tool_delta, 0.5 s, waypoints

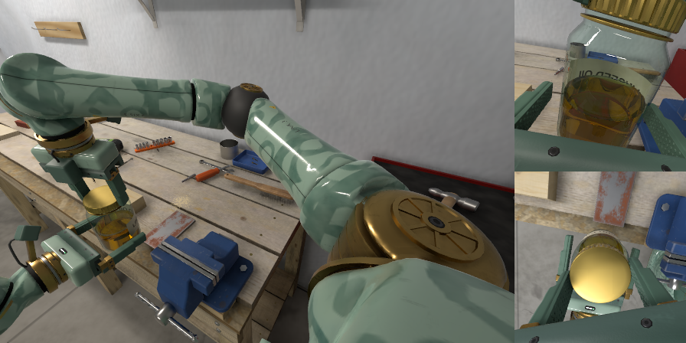R -299 285 337, -5 99 14, 99 7 -11, 67. L -302 385 348, 50 10 86, 86 7 -51, 110. Camera 503, 0 56 83, 100 0 0

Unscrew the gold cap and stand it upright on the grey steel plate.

R500500499500500500490 L500499500500500500443
